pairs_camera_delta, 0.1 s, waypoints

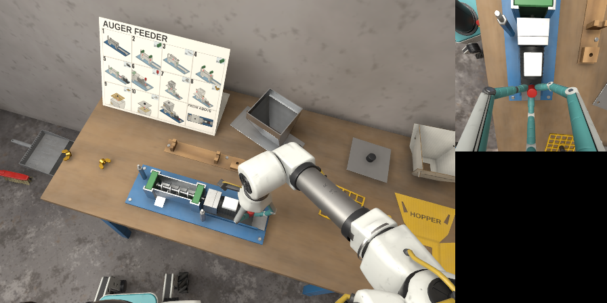R 66 174 889, 0 43 90, 72 -62 30, 17, tips 0 -13 199, 14 8 199, -14 8 199. Base. Camera 933, 4 -46 -89

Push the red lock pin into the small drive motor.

position x=-1 y=+3 z=+7 rotation rx=+0.2 ry=-0.4 rz=-0.2 grip=-15 thumb thumb_x=+0 thumb_y=+7 thumb_z=-2 index index_x=-10 index_y=-6 index_z=-4 middle middle_x=+11 middle_y=-7 middle_z=-4 | base forward=+0 left=+0 turn_left=+0.0
